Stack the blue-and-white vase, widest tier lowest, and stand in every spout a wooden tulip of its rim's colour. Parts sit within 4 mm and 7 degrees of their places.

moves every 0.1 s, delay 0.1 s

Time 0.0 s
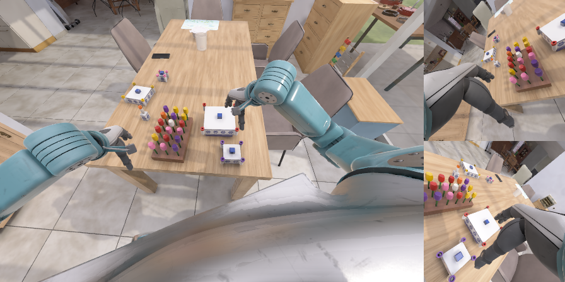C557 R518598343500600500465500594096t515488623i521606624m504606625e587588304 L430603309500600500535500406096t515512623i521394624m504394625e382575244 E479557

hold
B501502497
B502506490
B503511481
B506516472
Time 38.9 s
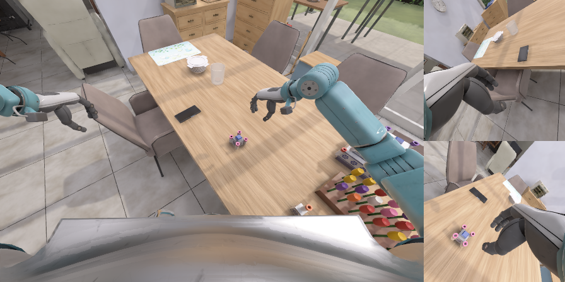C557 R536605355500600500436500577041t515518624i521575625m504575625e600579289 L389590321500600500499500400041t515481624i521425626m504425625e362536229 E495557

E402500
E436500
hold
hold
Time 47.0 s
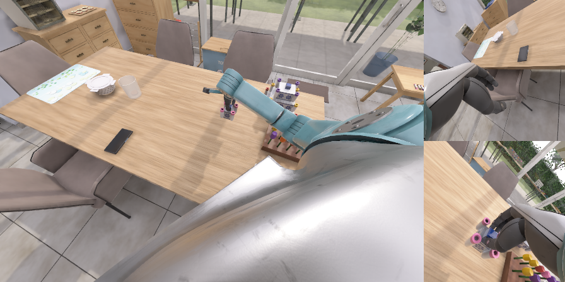C557 R520621382500600500537500593021t515529624i521565625m504566625e570591319 L362590257500600500548500412041t515481624i521425626m504425625e383536163 E466557

R545481520e531480501
R545482521
R546482521500499499500
R546482521
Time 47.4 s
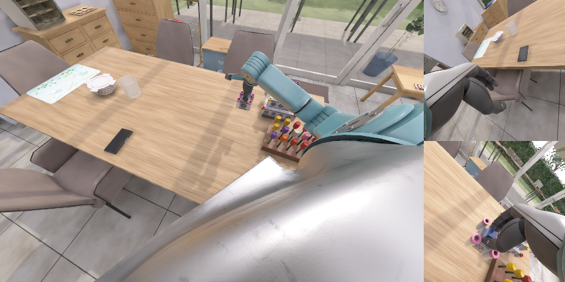C557 R540613390500600500537500593021t515529624i521565625m504566625e584582319 L362590256500600500548500412041t515481624i521425626m504425625e383536163 E466557

R546483521
R546483522
R546484522500499500500
R546485522
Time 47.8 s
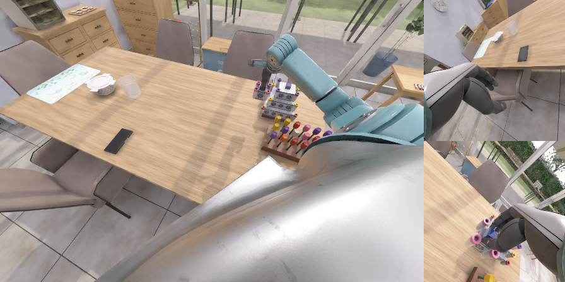C557 R560605400500600500536500593021t515529624i521565625m504566625e593574319 L362590256500600500548500412041t515481624i521425626m504425625e383536163 E466557

R546486522
R546487522
R545489522
R542492521
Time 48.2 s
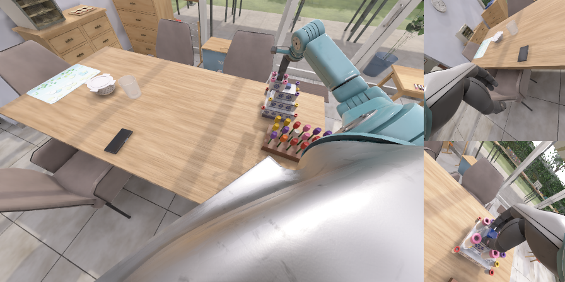C557 R580599409500600500535500594021t515529624i521565625m504566625e597567320 L362590256500600500548500412041t515481624i521425626m504425625e383536163 E466557

R536495518501499500500
R528499514
R521503511
R513505507
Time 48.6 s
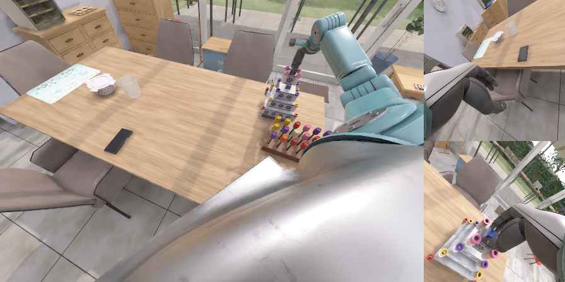C557 R596597417499600500534500594021t515529624i521565625m504566625e596562323 L362590256500600500548500412041t515481624i521425626m504425625e383536163 E466557

R505508503
R501507501
R500504500
Rt500513497
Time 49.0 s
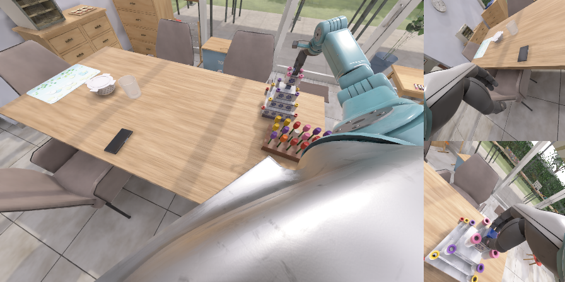C557 R599600419500600500534500594021t515529624i521565625m504566625e594563324 L362590256500600500548500412041t515481624i521425626m504425625e383536163 E466557

hold
R499500500
hold
hold
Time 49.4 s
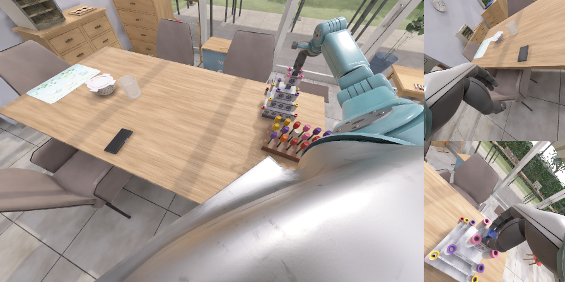C557 R599600419500600500534500594021t515529624i521565625m504566625e594563324 L362590256500600500548500412041t515481624i521425626m504425625e383536163 E466557

R500500500
R501502500501500499500
R501503500
R500504499
R500505500
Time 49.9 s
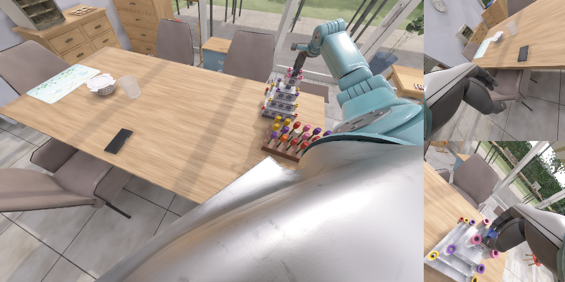C557 R600601419501600501534499594021t515529624i521565625m504566625e595563324 L362590256500600500548500412041t515481624i521425626m504425625e383536163 E466557

R500505500
R500505500
R500505500
R500505500
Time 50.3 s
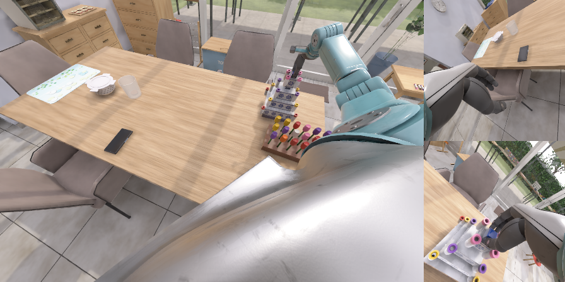C557 R600604419501600501534499594021t515529624i521565625m504566625e594564323 L362590256500600500548500412041t515481624i521425626m504425625e383536163 E466557

R500505500
R500505500
R500505499
R500505499
